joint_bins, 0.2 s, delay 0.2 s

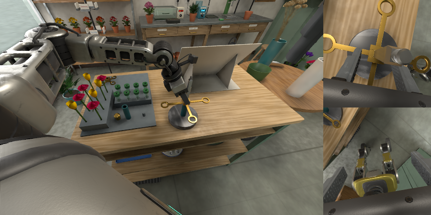R joints 144 30 -103 101 -42 97 -112, 328 -96 422, 0 0 -100, 0 -100 0, 110. L joints 90 53 -96 112 -97 57 10, 472 136 149, 29 -36 -89, -78 -63 0, 52. Torso joints 472. Base. Head 30 48. Camera 109 39 484, 58 33 -74, 50 -87 0

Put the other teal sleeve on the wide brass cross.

128 128 128 129 128 127 128 255 122 159 132 133 151 130 69 120 129 128 128 128 128 128
